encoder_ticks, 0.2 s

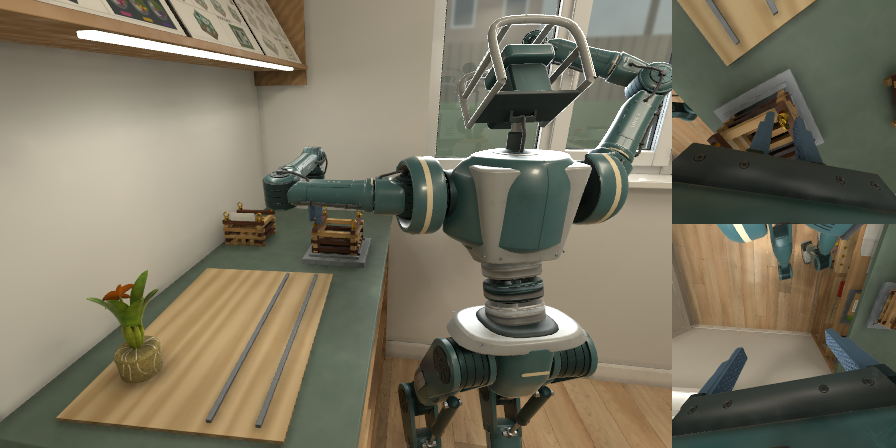R joints 160 39 -112 98 -35 109 -123, 302 -183 457, 0 0 -100, 0 100 0, 110. L joints 92 78 -85 100 -89 97 144, 419 432 149, 0 0 -100, 85 52 0, 27. Torso joints 384. Base. Camera -757 493 550, 94 -10 -34, -12 -99 -2
3872,2495,773,3161,1655,3286,652,110,3091,2931,1081,3186,1039,3146,3688,27,384,0,0,2048

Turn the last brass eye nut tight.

3872,2495,772,3161,1655,3286,652,110,3081,2930,1092,3187,1036,3148,3938,6,384,0,0,2048
